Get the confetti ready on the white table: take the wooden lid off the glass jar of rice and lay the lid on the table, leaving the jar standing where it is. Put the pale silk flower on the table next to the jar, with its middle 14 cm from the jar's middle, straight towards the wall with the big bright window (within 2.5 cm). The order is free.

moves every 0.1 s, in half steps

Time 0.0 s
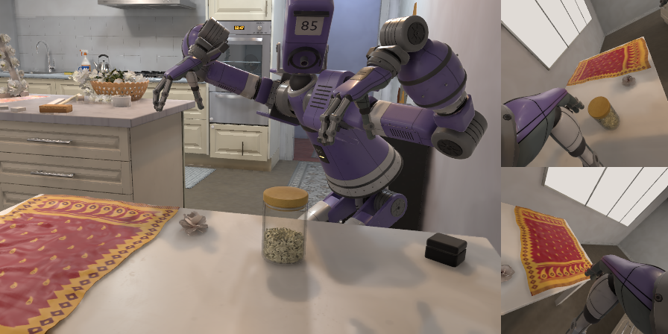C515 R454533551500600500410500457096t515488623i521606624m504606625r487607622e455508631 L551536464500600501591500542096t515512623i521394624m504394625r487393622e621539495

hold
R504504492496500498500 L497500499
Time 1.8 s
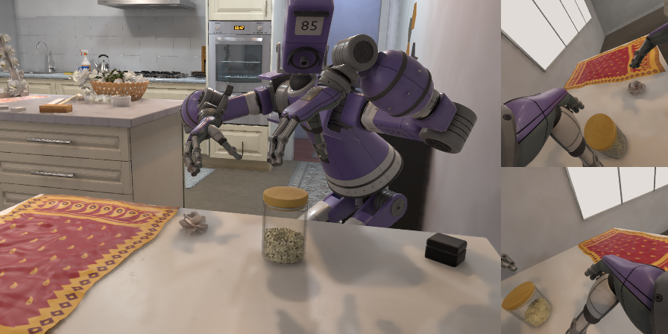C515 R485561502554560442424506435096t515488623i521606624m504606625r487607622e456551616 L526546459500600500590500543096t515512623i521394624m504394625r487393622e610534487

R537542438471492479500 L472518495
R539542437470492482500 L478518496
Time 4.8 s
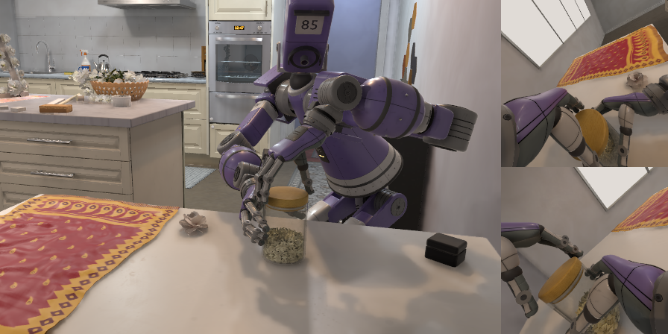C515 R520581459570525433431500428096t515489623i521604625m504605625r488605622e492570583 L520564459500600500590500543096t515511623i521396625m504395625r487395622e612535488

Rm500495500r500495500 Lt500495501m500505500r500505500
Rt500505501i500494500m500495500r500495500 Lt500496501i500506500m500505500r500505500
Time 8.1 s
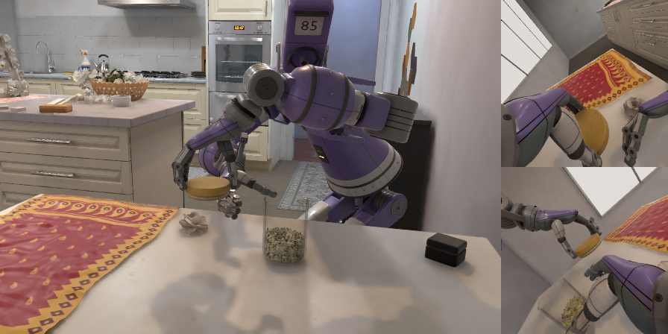C515 R504574481569527433431500428096t515490624i521603625m504604625r487604621e473572601 L481561458500600500600500495082t515502625i522405626m504404625r487409621e575528476

R462480597 L471570500500504500500
R466478596504498502500 L487576499
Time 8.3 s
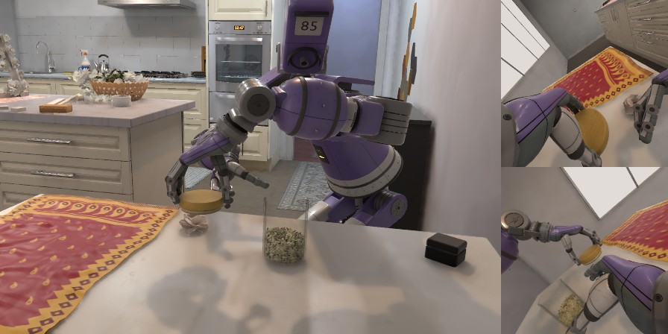C515 R500572491569528433431500428096t515490624i521603625m504604625r487604621e468572610 L478569458501600500600499494082t515502625i522405626m504404625r487409621e572530475

R466480596505498504500 L497580499
R463478598 L500580500e507506500
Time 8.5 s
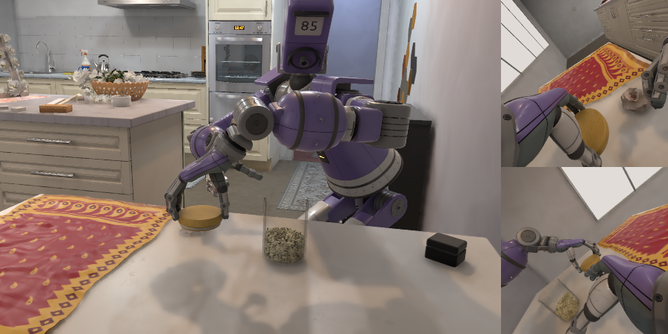C515 R497570501569531434431500428096t515490624i521603625m504604625r487604621e463571619 L478577458501600500600500494082t515502625i522405626m504404625r487409621e572532475

R465480597502498503500 L501576502e506504501
R463480598505500504500 L500566500e500504500
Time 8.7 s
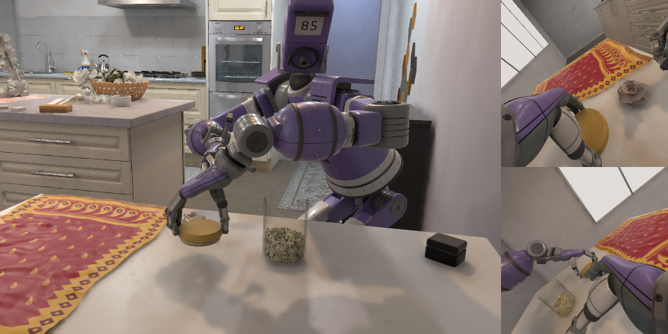C515 R493568511568532434431500428096t515490624i521603625m504604625r487604621e459568630 L478585459500600500600500494082t515502625i522405626m504404625r487409621e573532475

R464480595505500504500 L503556501e497504499
R464480595504498502500 L500538500
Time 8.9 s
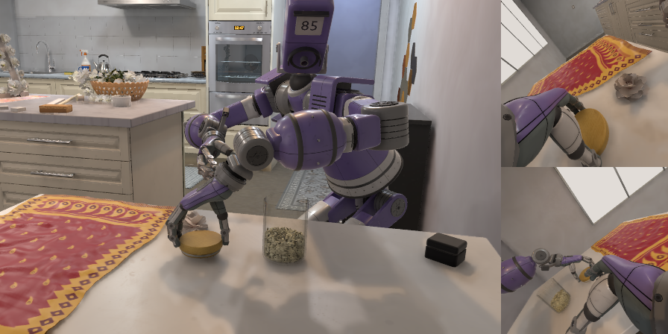C515 R489566522568534435430500428096t515490624i521603625m504604625r487604621e456564640 L478591458500600500600500495082t515502625i522405626m504404625r487409621e572532475

R466478589502498503500 L500522500t501467499i498521501r501505500
R474484571 L500512500
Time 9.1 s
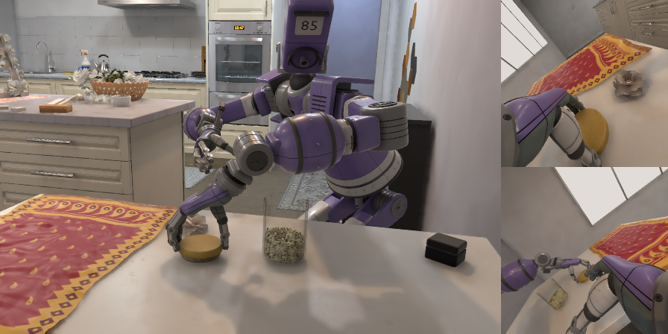C515 R486564530567535435430500428096t515490624i521603625m504604625r487604621e455559650 L478592458500600500600500495082t515502625i521405626m504404625r488409621e572533475

R482490551501498502500 L502508499
R491494526 L500504500
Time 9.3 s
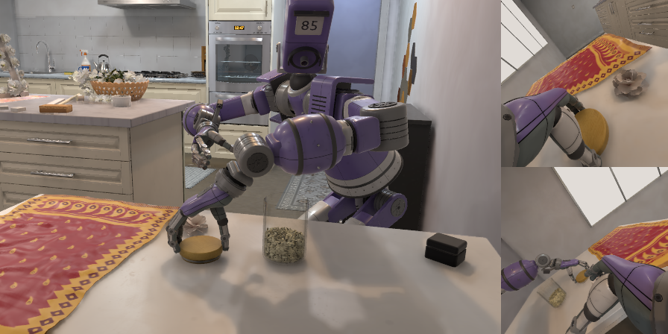C515 R484563535567536435431500428096t515490624i521603625m504604625r487604621e455555656 L478593458500600500600500495082t515502625i521405626m504404625r488409621e572533475

hold
hold
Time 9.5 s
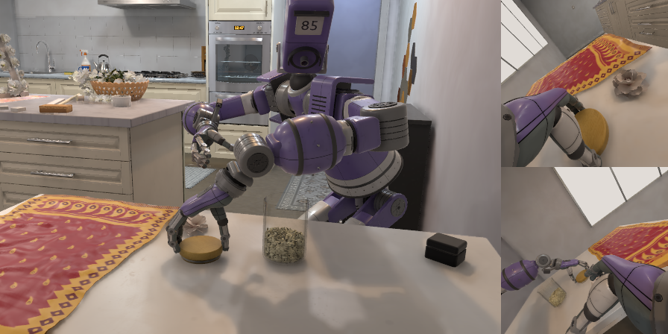C515 R484563535568536436431500427096t515490624i521603625m504604625r487604621e455554657 L478593458500600500600500495082t515502625i521405626m504404625r488409621e572533475

R499502498
Lt501476501i499515501m500507500r500503500
Lt500493501i500504501m500502500r500501500
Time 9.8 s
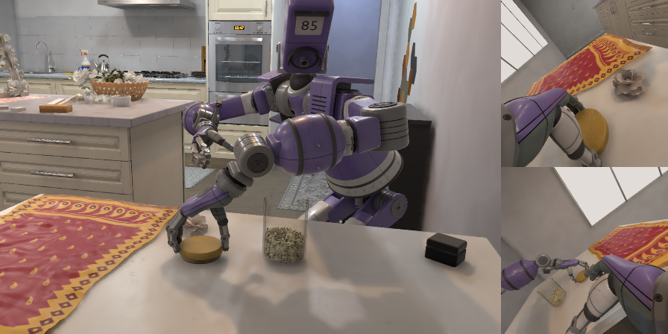C515 R484563535568536436431500427096t515490624i521603625m504604625r487604621e455554657 L478593458500600500600500495083t515502625i521405626m504404625r487409621e572533475

Lt500501500i500499500m500499500r500499500
Lt500501500i500499500m500498500r500498500
Lt500501500i500498500m500498500r500498500
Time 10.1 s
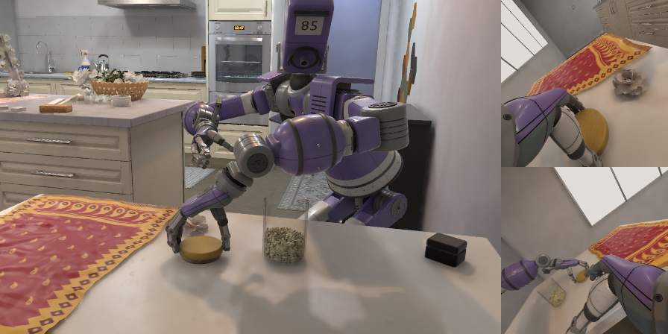C515 R484563535568536436431500427096t515490624i521603625m504604625r487604621e455554657 L478593458500600500600500495087t515505624i521403626m504402625r487408621e572533475

Lt500501500i500498500m500497500r500497500
Lt500504500i500496500m500495500r500493500
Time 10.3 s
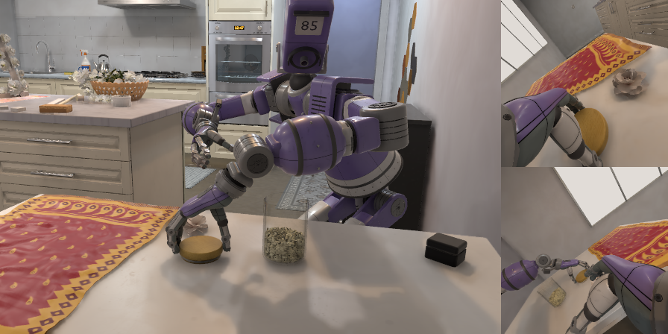C515 R484563535568536436431500427096t515490624i521603625m504604625r487604621e455554657 L478593458500600500600500495089t515505624i521401626m504401625r487406621e572533475

Li500496500r500490500
hold
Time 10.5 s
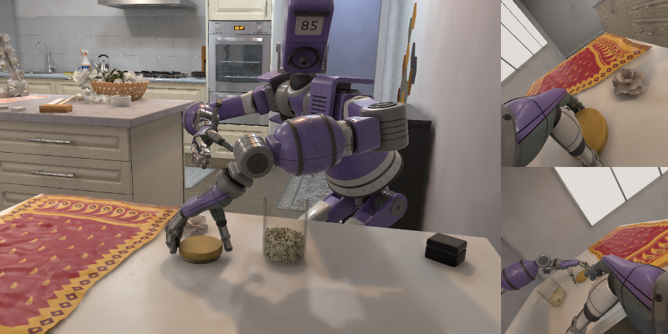C515 R484563535568536436431500427096t515490624i521603625m504604625r487604621e455554657 L478593458500600500600500495096t515509624i521398625m504397625r487399621e572533475

hold
L500496500
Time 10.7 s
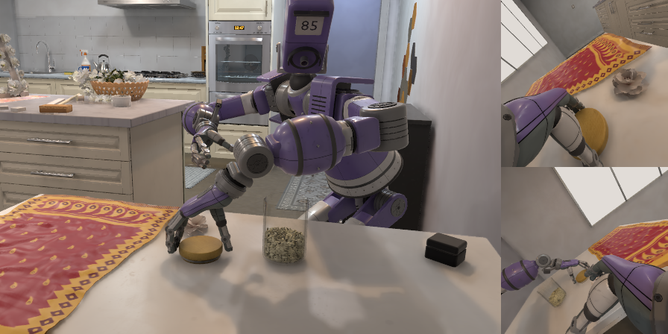C515 R484563535568536436431500427096t515490624i521603625m504604625r487604621e455554657 L478593458500600500600500495096t515509624i521398625m504397625r487397621e572533475

L500480500
L498460501
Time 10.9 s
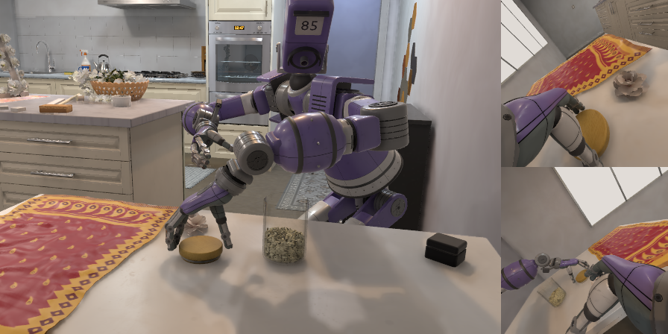C515 R484563535568536436431500427096t515490624i521603625m504604625r487604621e455554657 L478590458500600500600500495096t515509624i521398625m504397625r487397621e572533475

L498434508
L495426521
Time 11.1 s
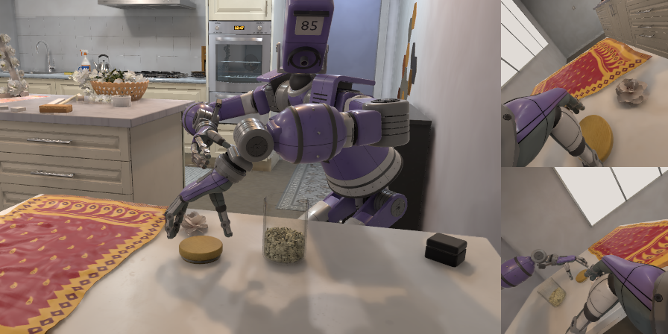C515 R484563535568536436431500427096t515490624i521603625m504604625r487604621e455554657 L478583460500600500600500495096t515509624i521398625m504397625r487397621e573531475

L489440551
L482468580
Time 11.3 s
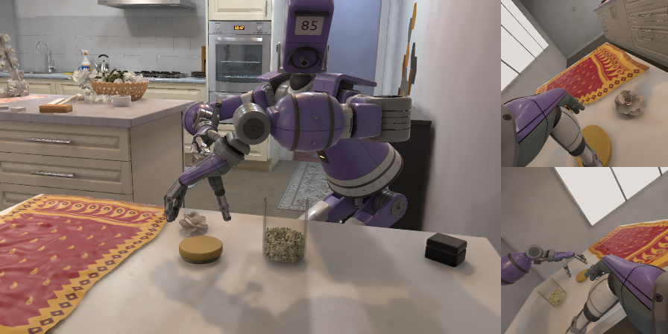C515 R484563535568536436431500427096t515490624i521603625m504604625r487604621e455554657 L477578466500600500600500495096t515509624i521398625m504397625r487397621e573529476

L480486594
L478498595
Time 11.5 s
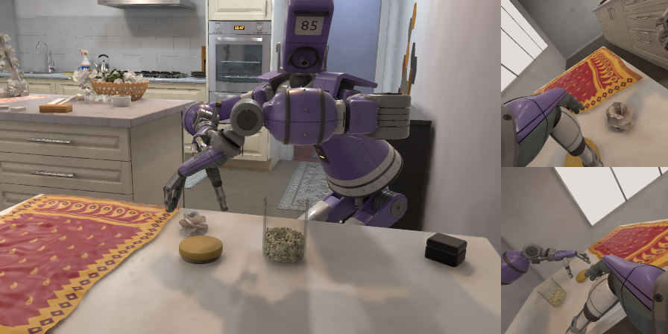C515 R484563535568536436431500427096t515490624i521603625m504604625r487604621e455554657 L474577476500600499600500495096t515509624i521398625m504397625r487397621e573527476

L480504594501502502500e484500501
L482508583e480502499
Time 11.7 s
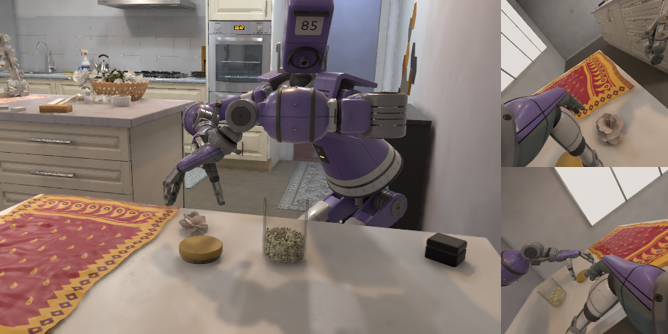C515 R484563535568536436431500427096t515490624i521603625m504604625r487604621e455554657 L472577485500600500600500494096t515509624i521398625m504397625r487397621e571527476

Re497494499 L487512562e483502500
L493514536
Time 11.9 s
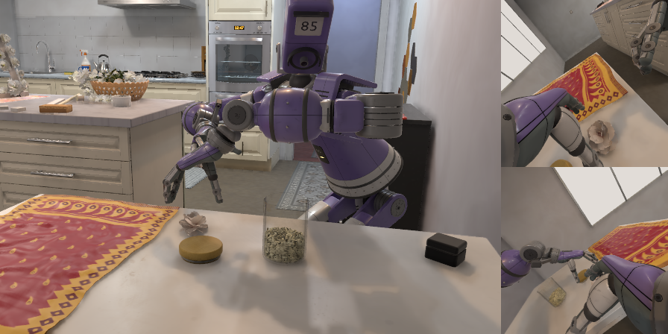C515 R484563535568536436431500427096t515490624i521603625m504604625r487604621e454554657 L471579491500600500600500494096t515509624i521398625m504397625r487397621e569527476

L497514517
L499510506
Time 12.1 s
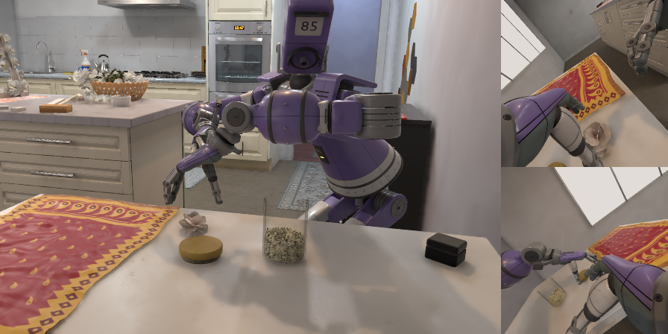C515 R484563535568536436431500427096t515490624i521603625m504604625r487604621e454553657 L471580492500600500600500494096t515509624i521398625m504397625r487397621e568527476

L498506501
hold
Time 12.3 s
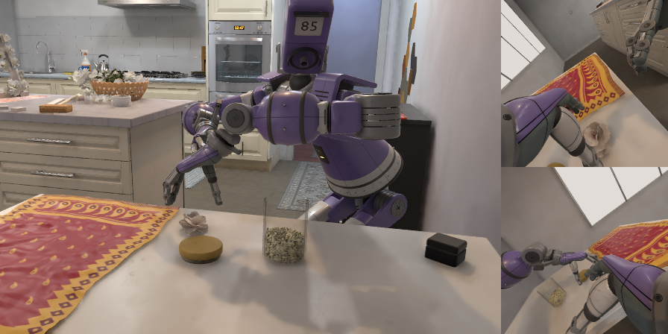C515 R484563535568536436431500427096t515490624i521603625m504604625r487604621e454553657 L471580493500600500600500494096t515509624i521398625m504397625r487397621e568527476

hold
L502502499t500499500i500499499m500501500r500501500
L502514499t500495500i500503500m500505500r500505500
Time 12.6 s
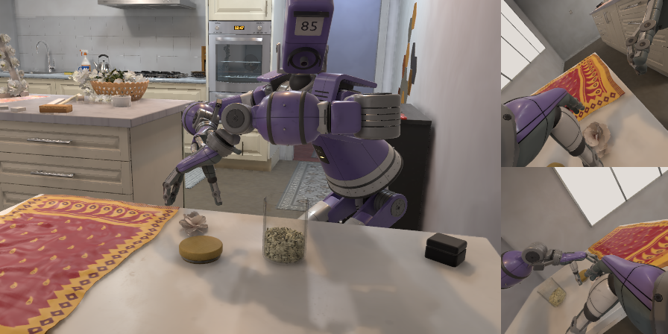C515 R484563535568536436431500427096t515490624i521603625m504604625r487604621e454553657 L471581492500600500600500494096t515509624i521398625m504397625r487397621e568528476

L500530500i500505500
L497544499t500497501i500503501m500501500
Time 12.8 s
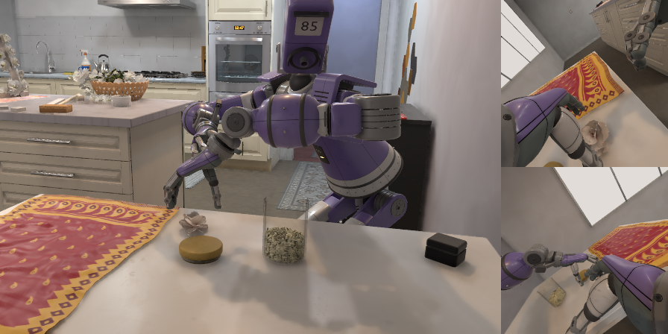C515 R484563535568536436431500427096t515490624i521603625m504604625r487604621e454553657 L471583492500600500600500494089t515505624i521401625m504401625r487401621e568528475

L499552498t500487502i500508501m500503500
L500548500t500499500i500501500m500501500
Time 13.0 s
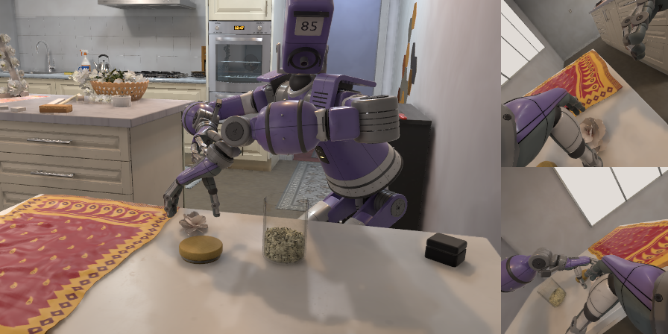C515 R484563535568536436431500427096t515490624i521603625m504604625r487604621e454553657 L471589492500600500600500494086t515503625i521403626m504401625r487402621e567530475

L500534500t500501499m500502500
L500518500
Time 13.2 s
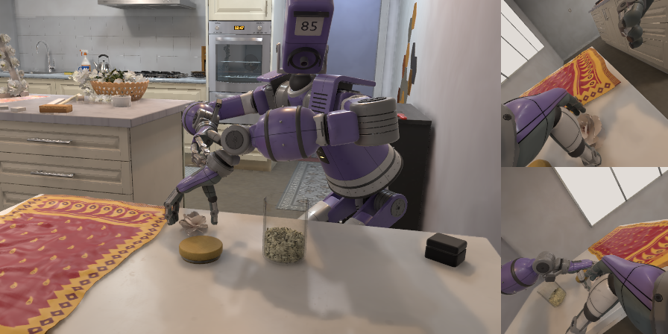C515 R484563535568536436431500427096t515490624i521603625m504604625r487604621e454553657 L471593492500600500600500494082t515501625i521404626m504402625r487402621e567530475

hold
hold
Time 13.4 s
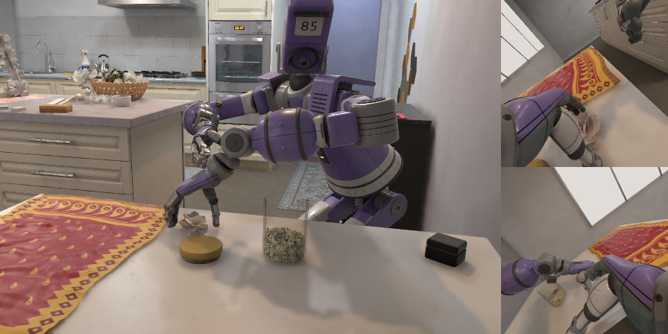C515 R484563535568536436431500427096t515490624i521603625m504604625r487604621e454553657 L471594492500600500600500494086t515504624i521403626m504403625r487402621e566531475

hold
Lt500494500i500505500m500506500r500506500
Lt500488500i500510500m500511500r500512500
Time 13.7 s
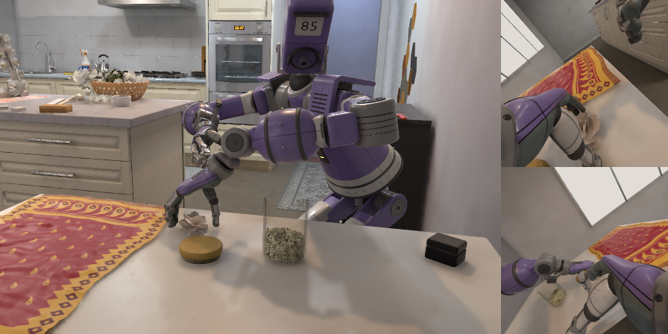C515 R484563535568536436431500427096t515490624i521603625m504604625r487604621e454553657 L471594492500600500600500494080t515501624i521406626m504406625r487405621e566531475

Lt500488500i500511500m500512500r500513500
Lt500489500i500511500m500511500r500511500
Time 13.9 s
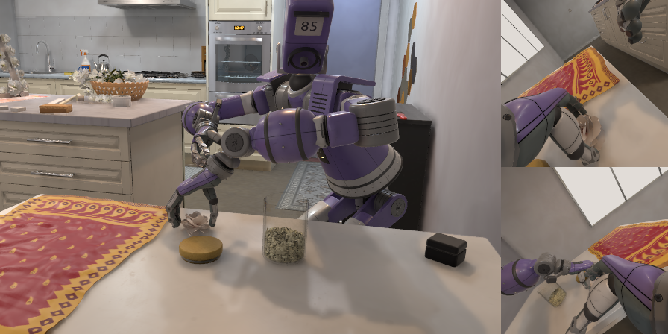C515 R484563535568536436431500427096t515490624i521603625m504604625r487604621e454553657 L471594492500600500600500494065t515493624i521412626m504414625r487414621e566531475

Lt500497500i500501500m500501500r500504500
Lt501493500i500502500m500499500
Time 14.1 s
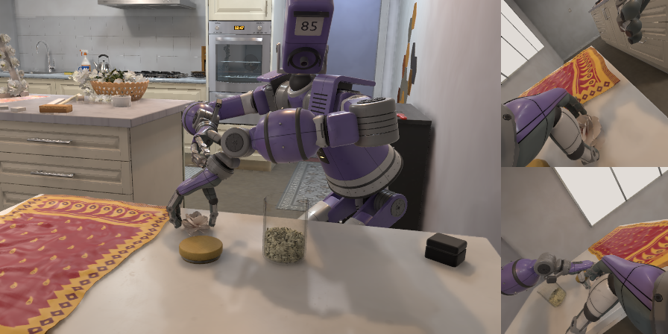C515 R484563535568536436431500427096t515490624i521603625m504604625r487604621e454553657 L471594492500600500600500494064t515493624i521413626m504415625r487417621e566531475

L500488500
L500468500t501493500i500505500m500501500r500502500
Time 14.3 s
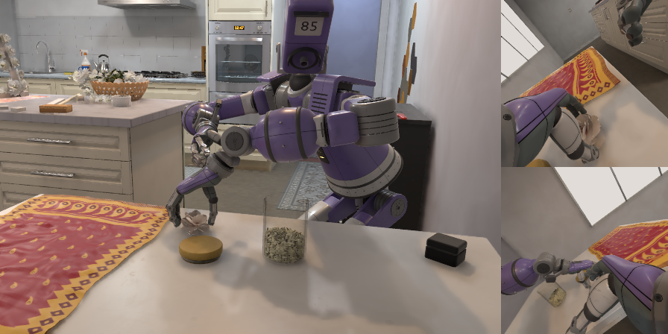C515 R484563535568536436431500427096t515490624i521603625m504604625r487604621e454553657 L471592492500600500600500494063t515491624i521412626m504414625r487416621e567530475

L500450500t500494500i500506500m500502500r500503500
L500444500i500507500m500503500
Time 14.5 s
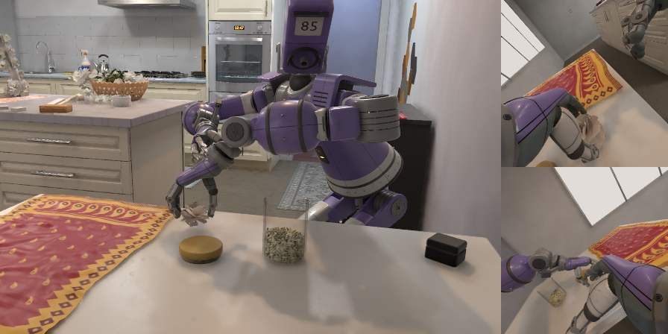C515 R484563535568536436431500427096t515490624i521603625m504604625r487604621e454553657 L471586492500600500600500494062t515491624i521413625m504415625r487418621e567529475

L500458500t500494500e501494502
Lt500493500i499506500r500501500
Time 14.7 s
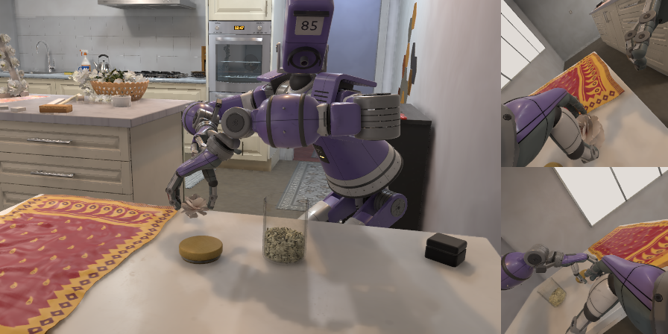C515 R484563535568536436431500427096t515490624i521603625m504604625r487604621e454553657 L471582492500600500600500494061t515491624i521414625m504416625r487419621e568528476

hold
hold
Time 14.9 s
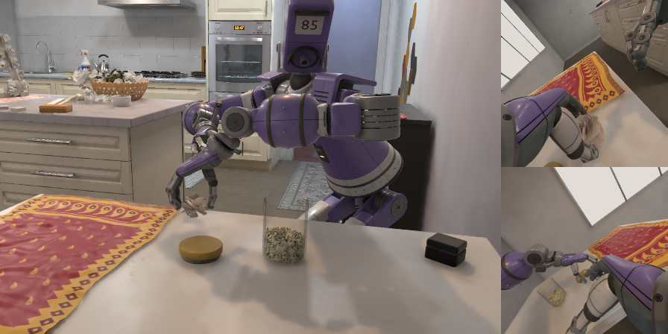C515 R484563535568536436431500427096t515490624i521603625m504604625r487604621e455553657 L471582492500600500600500494060t515490624i521414625m504416625r487420621e568528476

hold
L506498481500498500500
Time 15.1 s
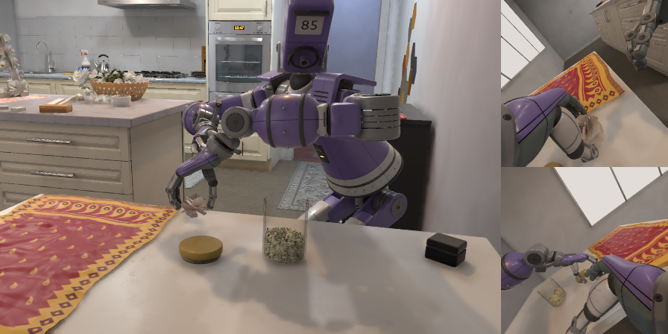C515 R484563535568536436431500427096t515490624i521603625m504604625r487604621e455553657 L471582492500600500600500494060t515490625i521414625m504416625r487420621e568528476

L514496457500496500500
L526496429500492500500
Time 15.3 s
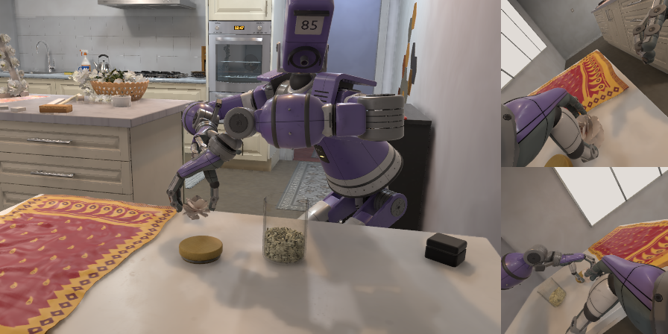C515 R484563535568536436431500427096t515490624i521603625m504604625r487604621e455553657 L473582486500600500600500496059t515490625i521414625m504417625r487420621e570528475

L534496411500492500500t501493500i500506500m500502500r500501500
L538496401500490500500
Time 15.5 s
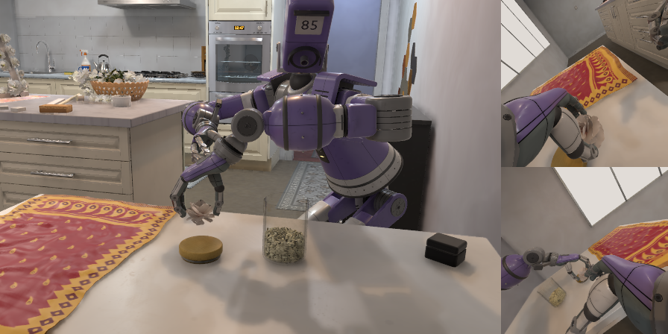C515 R484563535568536436431500427096t515490624i521603625m504604625r487604621e455553657 L476581477500600500600500499058t515489625i521415625m504417625r487420621e574528476

L543494400500490500500
L547494399499490498500
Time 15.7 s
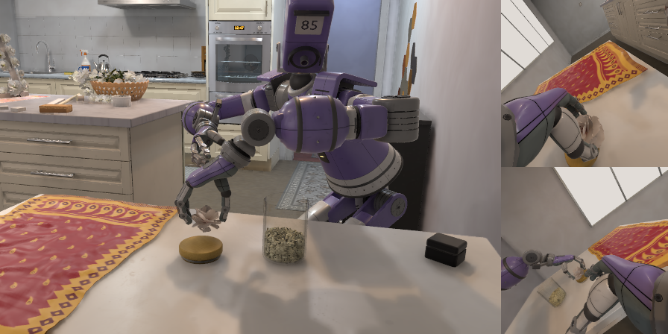C515 R484563535568536436431500427096t515490624i521603625m504604625r487604621e455553657 L481581466500600500600500503058t515489625i521415625m504417625r487420621e577529476

L550496403499490498500e528512505
L552498406500490500500
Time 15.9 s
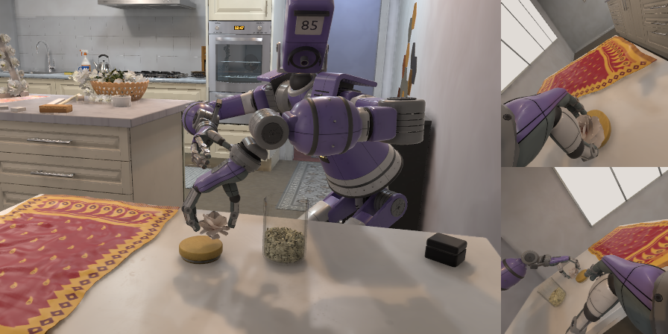C515 R484563535568536436431500427096t515490624i521603625m504604625r487604621e454553657 L486581456500600500600500506057t515489625i521415625m504418625r487420621e580530476

L557498407500490500500
L565496411500490500500t501493500i500506500m500502500r500502500
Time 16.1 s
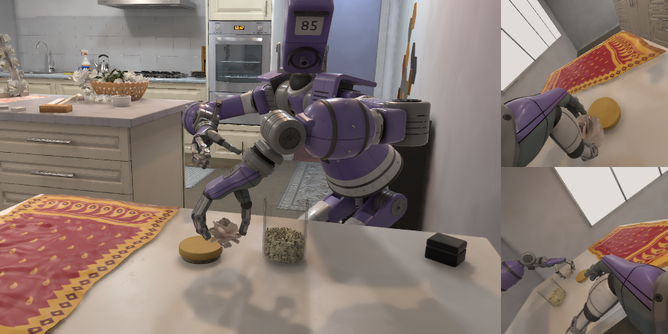C515 R484563535568536436431500427096t515490624i521603625m504604625r487604621e454553657 L492580446500600500600500510057t515488625i521416625m504418625r487420621e583531477

L570498418499490498500
L575502422499490498500
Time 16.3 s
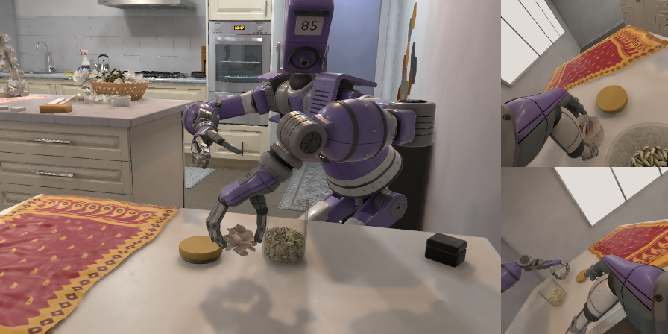C515 R484563535568536436431500427096t515490624i521603625m504604625r487604621e454553657 L500580438500600500599500513056t515488625i521416626m504418626r487422621e586531477

L574508427499490498500
L568530436500490500500t500493499m500502499r500501500
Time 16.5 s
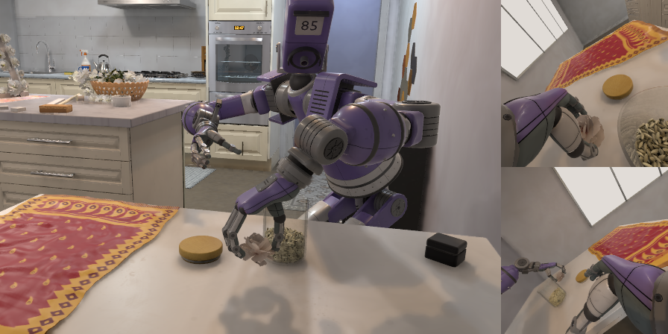C515 R484563535568536436431500427096t515490624i521603625m504604625r487604621e454553657 L508581430500600500599500517055t515488625i521416626m504419626r487422621e589532478

L554554451
L530560472
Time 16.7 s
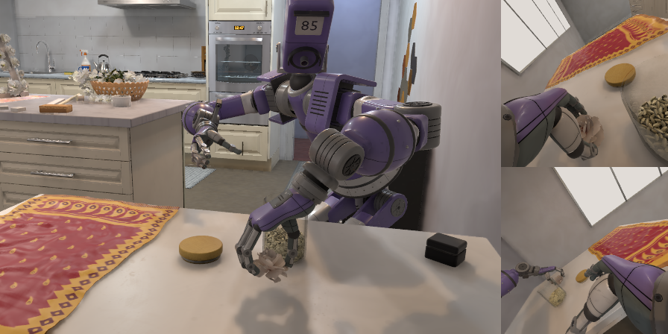C515 R484563535568536436431500427096t515490624i521603625m504604625r487604621e454553657 L513588426500600501598500519054t515487625i521417626m504419625r487423621e590532478

L512552489
L502532499t501496500i500504500m500501500
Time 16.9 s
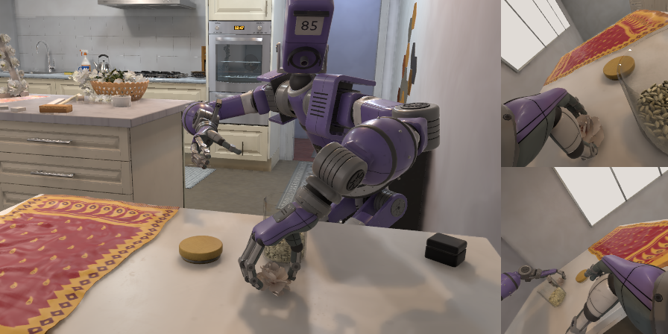C515 R484563535568536436431500427096t515490624i521603625m504604625r487604621e454553657 L514592425500600501598500519054t515487624i521417626m504419625r487423621e589533478

L500518500t501497500i500503500
Lt501498500i500502500
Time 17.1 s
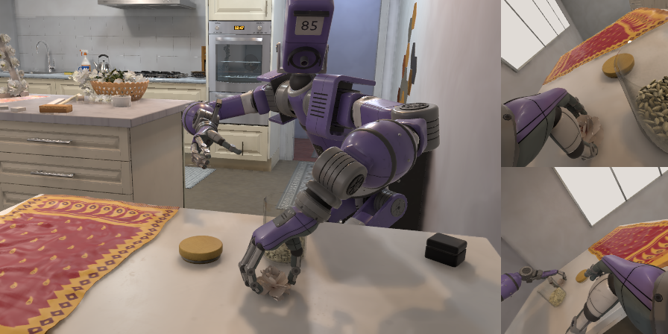C515 R484563535568536436431500427096t515490624i521603625m504604625r487604621e454553657 L513594425500600500598500519054t515487624i521417626m504419625r487423621e589533478

Lt500499500
Lm500499500
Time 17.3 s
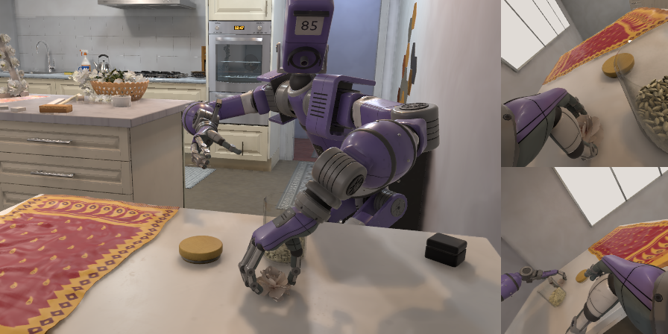C515 R484563535568536436431500427096t515490624i521603625m504604625r487604621e454553657 L513594425500600500598500519054t515487624i521417626m504420625r487423621e589533478

Li500501500
Lt501499500
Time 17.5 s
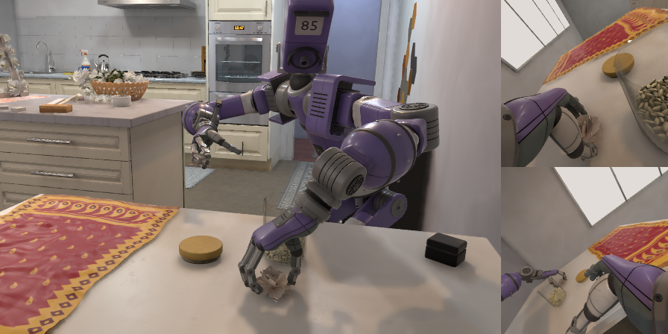C515 R484563535568536436431500427096t515490624i521603625m504604625r487604621e454553657 L513594425500600500598500519054t515487624i521417626m504419625r487423621e589533478

Lt501500500m500501500
Lt500501500i500499500m500501500r500499500
Lt500502500m500499500r500498500
Lt500502500i500497500m500497500r500497500
